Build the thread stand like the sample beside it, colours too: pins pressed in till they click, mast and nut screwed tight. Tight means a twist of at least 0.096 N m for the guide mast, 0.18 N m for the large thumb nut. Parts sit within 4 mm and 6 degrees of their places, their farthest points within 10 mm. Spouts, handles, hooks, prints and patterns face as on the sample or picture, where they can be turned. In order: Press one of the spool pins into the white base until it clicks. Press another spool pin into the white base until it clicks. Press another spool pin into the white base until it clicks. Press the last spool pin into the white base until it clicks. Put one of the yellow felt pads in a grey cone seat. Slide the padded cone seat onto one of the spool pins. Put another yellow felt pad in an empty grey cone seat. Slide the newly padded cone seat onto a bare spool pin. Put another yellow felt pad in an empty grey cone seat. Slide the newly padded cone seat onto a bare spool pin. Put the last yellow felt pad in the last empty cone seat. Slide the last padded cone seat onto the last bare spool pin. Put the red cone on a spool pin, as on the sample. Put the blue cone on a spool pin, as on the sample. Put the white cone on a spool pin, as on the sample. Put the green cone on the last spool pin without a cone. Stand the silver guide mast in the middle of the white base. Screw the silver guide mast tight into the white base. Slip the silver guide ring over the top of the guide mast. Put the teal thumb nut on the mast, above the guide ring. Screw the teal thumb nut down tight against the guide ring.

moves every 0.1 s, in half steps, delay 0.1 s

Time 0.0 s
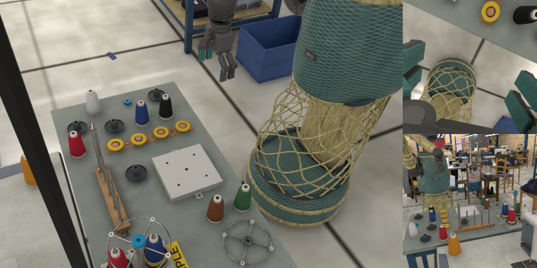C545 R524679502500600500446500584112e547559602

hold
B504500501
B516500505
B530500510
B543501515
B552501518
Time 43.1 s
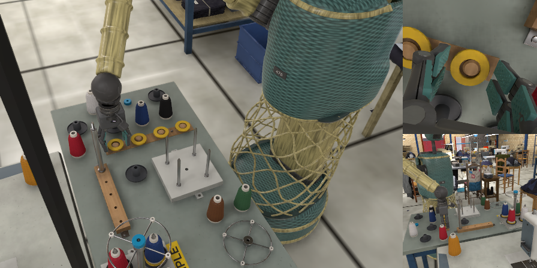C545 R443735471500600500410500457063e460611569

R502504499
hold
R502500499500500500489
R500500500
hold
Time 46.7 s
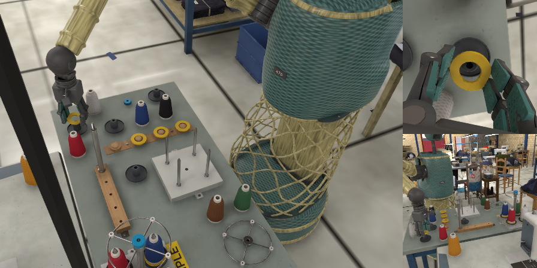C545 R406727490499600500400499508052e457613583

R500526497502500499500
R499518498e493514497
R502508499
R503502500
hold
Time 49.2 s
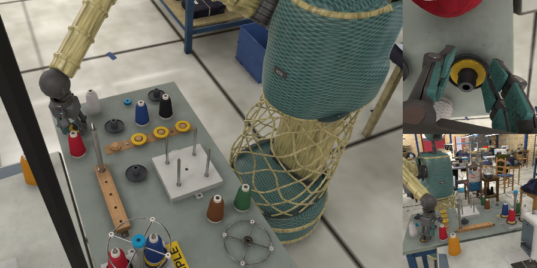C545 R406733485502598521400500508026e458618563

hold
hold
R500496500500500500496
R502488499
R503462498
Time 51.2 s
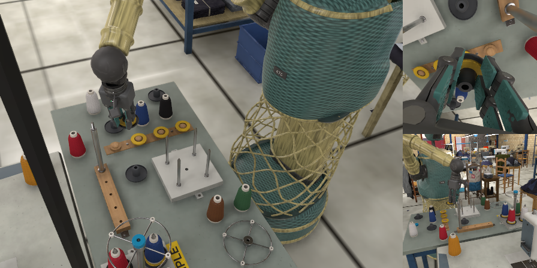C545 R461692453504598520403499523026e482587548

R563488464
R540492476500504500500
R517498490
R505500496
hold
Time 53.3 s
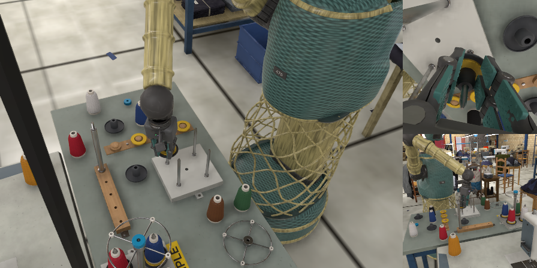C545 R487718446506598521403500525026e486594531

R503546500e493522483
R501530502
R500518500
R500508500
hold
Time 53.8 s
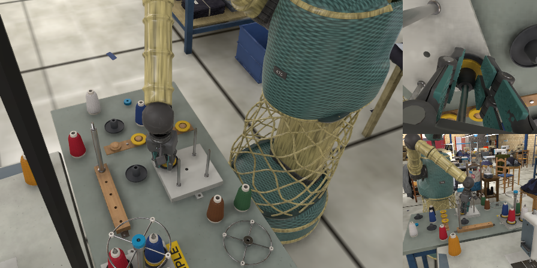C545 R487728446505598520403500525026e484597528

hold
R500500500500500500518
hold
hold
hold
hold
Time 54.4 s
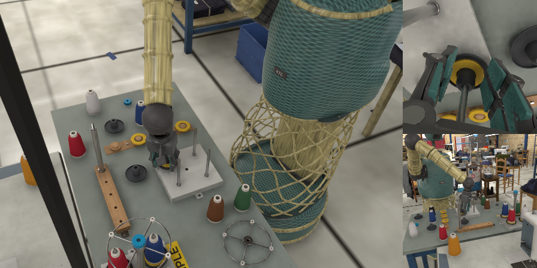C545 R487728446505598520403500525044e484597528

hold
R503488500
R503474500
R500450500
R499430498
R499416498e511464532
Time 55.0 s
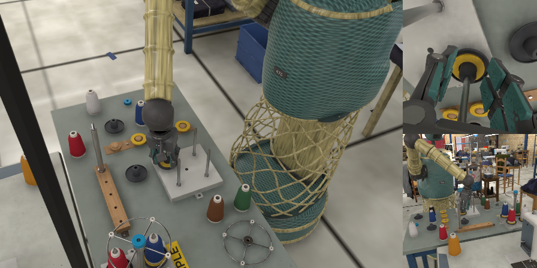C545 R487720446505598520403500525044e487592532

R500412503500502500500e510464535
R492414513498510501500e510460545
R482420523497518502500
R473442534494526502500
R468466541494532502519
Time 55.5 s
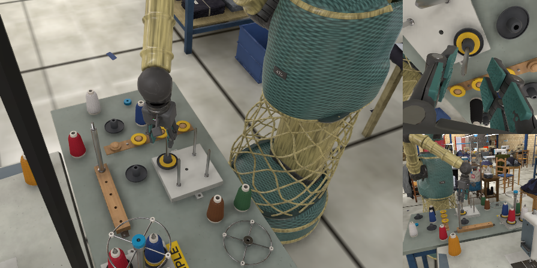C545 R484698449506598517406499534044e489581545

R466486545494534502500
R467498543494534505500e496482550
R466506545494534505500
R466512545494534505500
R466522545495534506500
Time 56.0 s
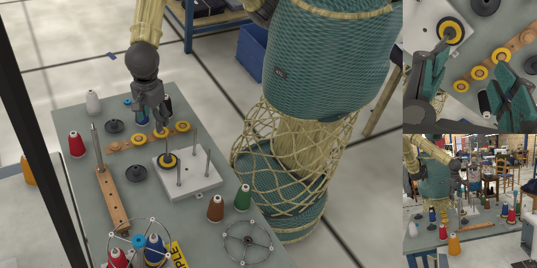C545 R475696461507599509422500562063e489576558

R466528545495534506500
R467538543495534506500
R466546545496534508500
R469564542496532508500e498502497
R473578537497528507500e491512484
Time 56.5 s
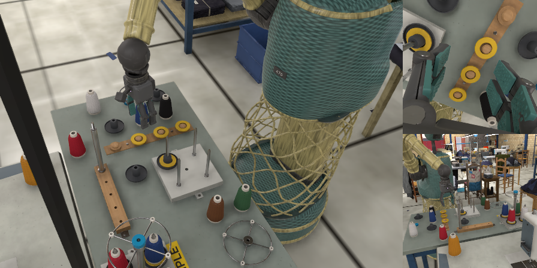C545 R466706473503600502446500584063e489574562

R480588527499520506500e487522468
R488586514500512503500e486528461
R496568505e489526464
R501542502e492518476
R501518502e497506490
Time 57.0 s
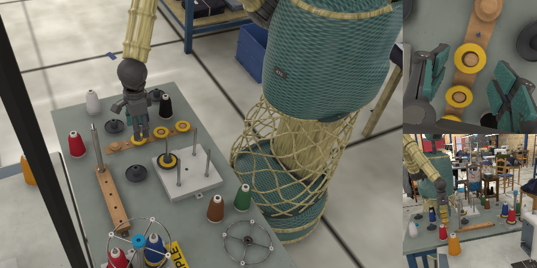C545 R462727478500600501457500590063e486581554

Re500502497
hold
hold
R500516497
R500534497498500501500
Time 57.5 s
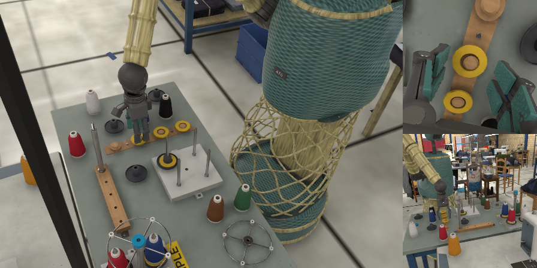C545 R462729479500600500457500590063e485581553

R500538500
R500528500
R501514502
hold
hold
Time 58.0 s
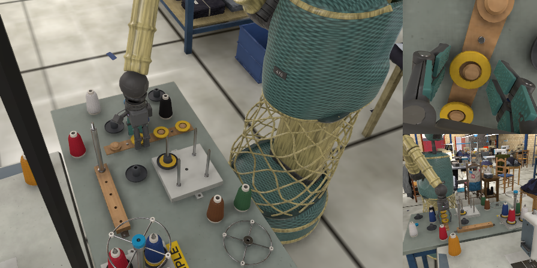C545 R462736478500600500457500590063e484584549

R500498500500500500489
hold
hold
hold
hold
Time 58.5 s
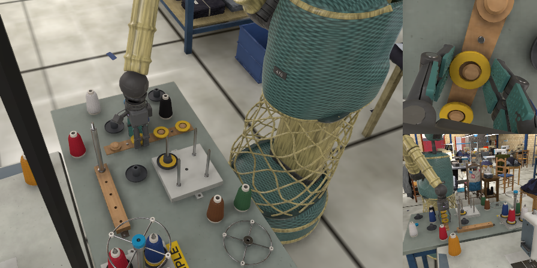C545 R462736478500600500457500590052e484584549

hold
R502490499
R502478499e502490513
R500470500e503488518
R500472500e504488516
R500482497e503492508
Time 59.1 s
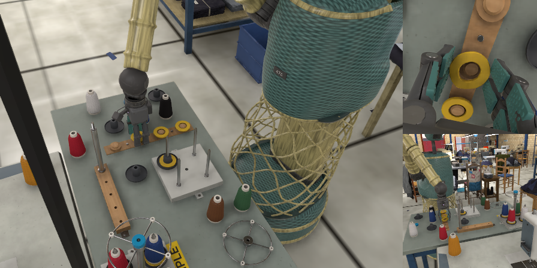C545 R462732479500600500457500590052e485582552

Re501498502
hold
hold
hold
R500486503
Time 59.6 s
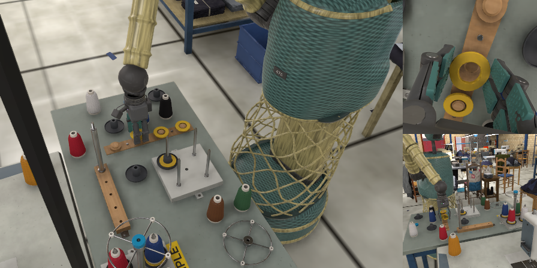C545 R462730478500600500457500590052e485581552

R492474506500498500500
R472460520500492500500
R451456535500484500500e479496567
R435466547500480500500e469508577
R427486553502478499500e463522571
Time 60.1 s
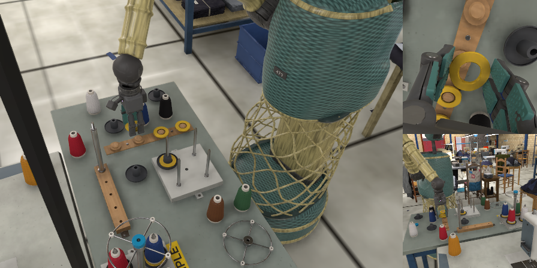C545 R454722484500600500450500587052e482580566

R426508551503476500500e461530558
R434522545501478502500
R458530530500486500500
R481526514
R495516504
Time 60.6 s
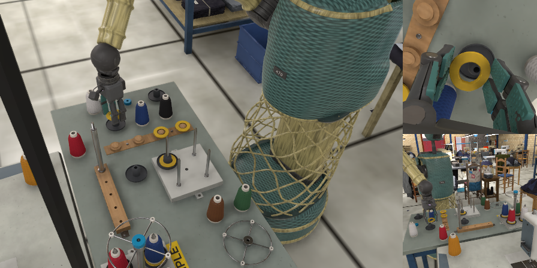C545 R438725495501600500436500577052e473588576

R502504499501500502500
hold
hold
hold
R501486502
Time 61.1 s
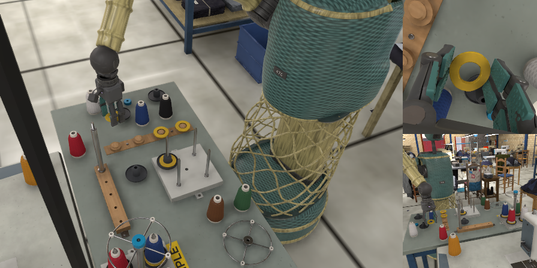C545 R438727495500600501436499577052e474588575

R501468504500496500500
R505448514500488500500
R508438524500482500500e512478558
R507450534500474500500
R508472541500468500500
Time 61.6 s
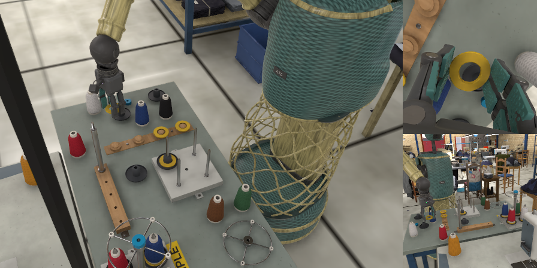C545 R439715499499600500428499570052e476583587

R512498543500466500500
R510516542500468500500
R510542537502472499500e481526531
R507560530502476499500
R503556518500486500500
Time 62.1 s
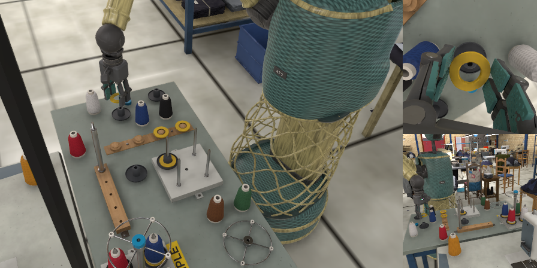C545 R442720510500600500411500546052e473587597

R503536508
R503516500
hold
hold
hold
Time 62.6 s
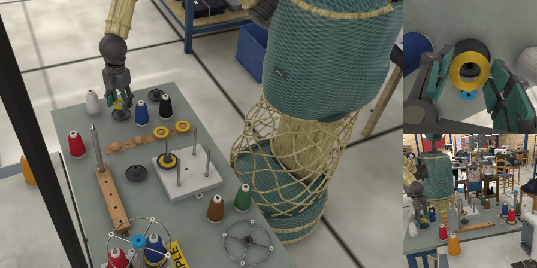C545 R442727511500600500409500542052e472589596

hold
R502512499
R502526499500498500500
R502526499
R500516500
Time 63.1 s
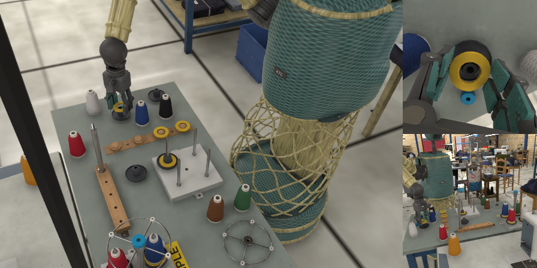C545 R442731511500600500409500542052e470591593

R503508500
hold
hold
hold
hold
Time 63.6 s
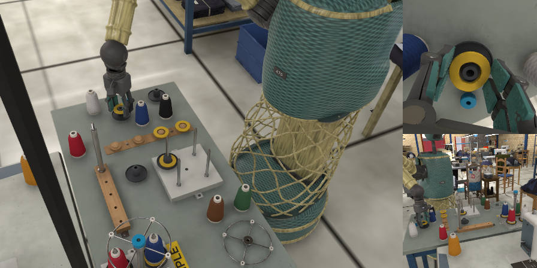C545 R442732511500600500409500542052e470591593

hold
R500500500500500500510
hold
hold
hold
hold
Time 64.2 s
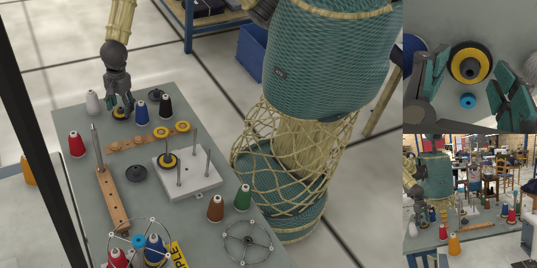C545 R442732511500600500409500542062e470591593

hold
R498498494506500498500
R496498488511500495500e492510476
R494502482519500492500e487518455
R492504479525502490500e487522438
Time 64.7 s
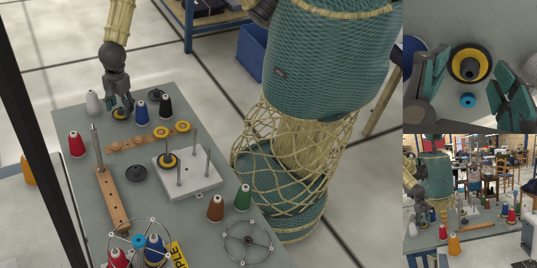C545 R441732510502600506409500542062e469593587

R492506481520500490500e488522439
R495506486514500492500e492516459
R498504494508500497500e496510478
Re500504493
hold
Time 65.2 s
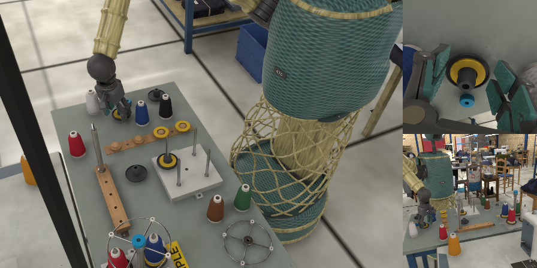C545 R440733506509598520409500542062e467597578

R502498499500500500461
hold
hold
hold
hold
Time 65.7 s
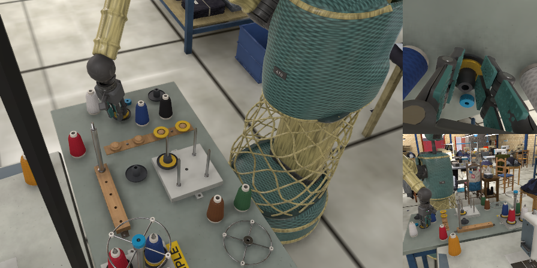C545 R440733506509598520409500542026e467597578

hold
R501496502500500500496
R500486500
R500462500
R502434499
R507410493e525460528
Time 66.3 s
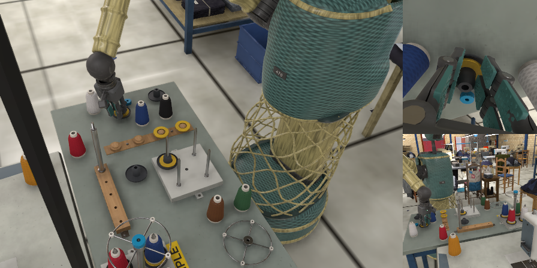C545 R439728506509598519409500542026e469593580

R514398485500500500500e529456526
R525402472e534456510
R538412458e534460493
R552426443e534464475
R561438434e532468462
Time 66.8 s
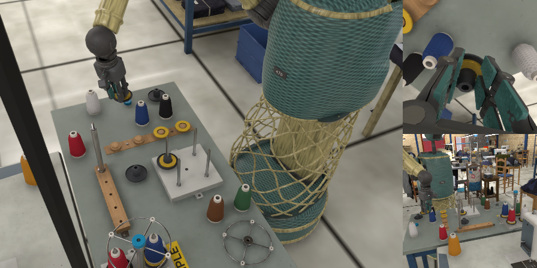C545 R446703499508598519409500542026e478581581

R566452428e529474455
R569462425e528478450
R571470424e527484446
R571476421e527488441
R573482420e527490438
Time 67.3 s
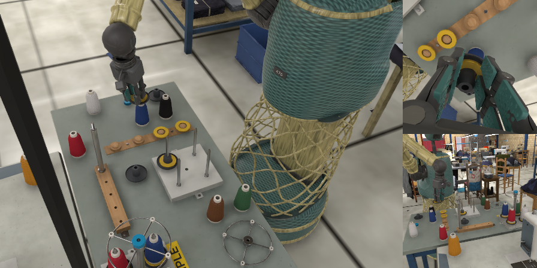C545 R465692479508598520409499542026e487575567

R573488420e528492436
R573492420e528496433
R575494419e528500433
R575498419
R574502422
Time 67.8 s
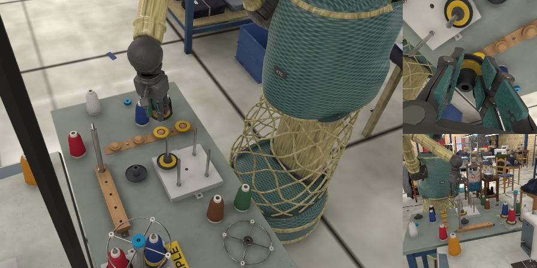C545 R484689458508598520409499542026e495575548

R573504423
R567504429e526512440
R550504447
R533504467
R516502484
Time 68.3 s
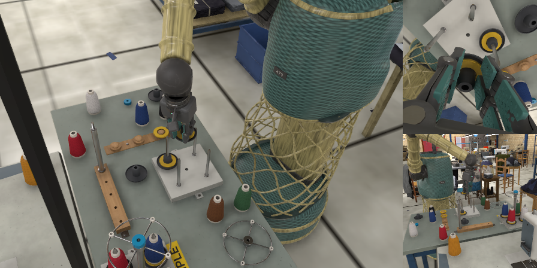C545 R501690440508598520409499542026e502577533

hold
hold
hold
hold
R512498496
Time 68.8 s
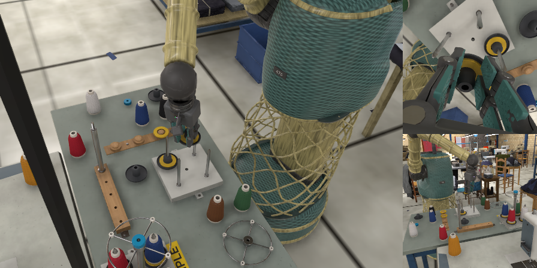C545 R502690439509598520409500542026e502577533

R529498492
R553504484
R569510480
R562522483
R542532490
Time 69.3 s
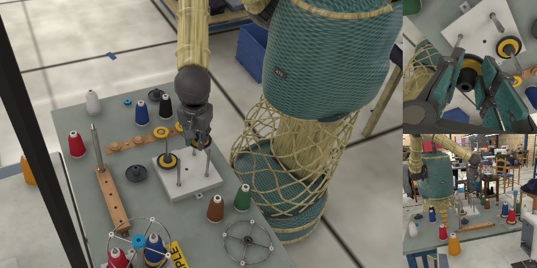C545 R514692435508598520409499542026e509576527

R519532496e497516482
R504530499
R500536500
R500548500
R500564500
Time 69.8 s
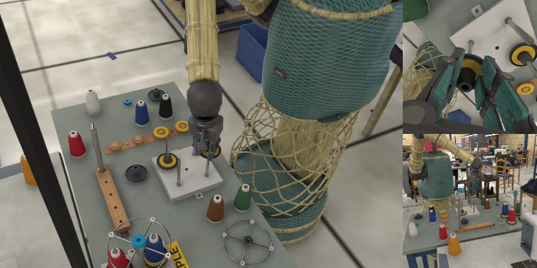C545 R518702434509598520409500542026e508580522

R500576500
R501580502e485538466
R501578502e487538468
R501564502500500500500e491532474
R501546502
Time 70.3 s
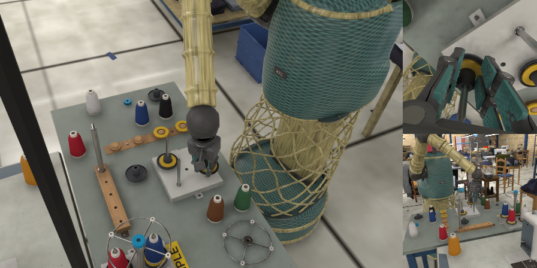C545 R518722434509598520409499542026e505589514

R500528500
R500518500
R500510500
hold
hold
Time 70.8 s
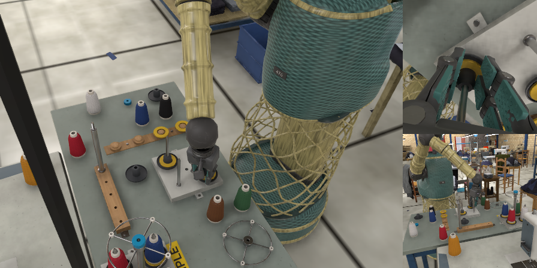C545 R518728435509598520409499542026e505592512

R502500499500500500518
hold
hold
hold
hold
